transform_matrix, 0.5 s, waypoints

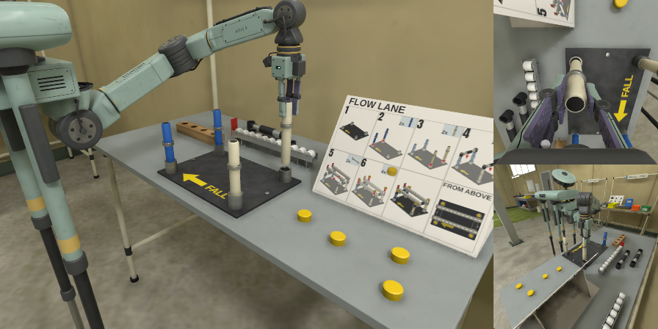R 680 -367 237, 0 0 -100, -100 2 0, 26. Base. Camera -47 -928 485, 64 64 -42, 70 -71 -2
matrix: -0.018 -1.000 0.004 0.680 -1.000 0.018 0.000 -0.367 0.000 -0.004 -1.000 0.237; gripper: 0.026
base: 0.000 0.000 0.000

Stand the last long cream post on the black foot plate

matrix: -0.017 -1.000 0.002 0.682 -1.000 0.017 -0.001 -0.366 0.001 -0.002 -1.000 0.210; gripper: 0.001
